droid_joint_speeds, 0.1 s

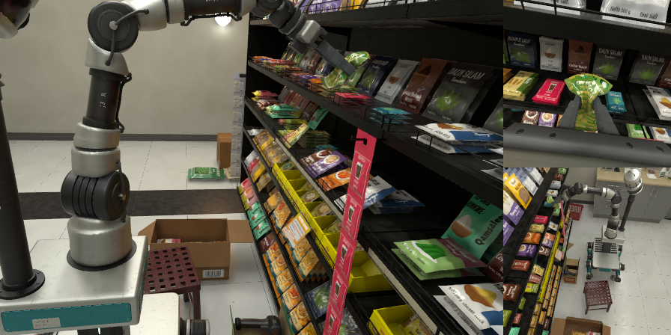R joints 20 8 -60 77 -7 43 16, 143 -614 1237, 0 -83 -55, -100 0 0, 33. Torso joints 15. Camera -768 -196 1311, 92 -19 -35, -18 -98 6

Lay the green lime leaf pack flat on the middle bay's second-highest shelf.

[1.00, 0.67, 0.40, -0.79, 0.89, 0.22, -0.48, 0.75, 0.000]
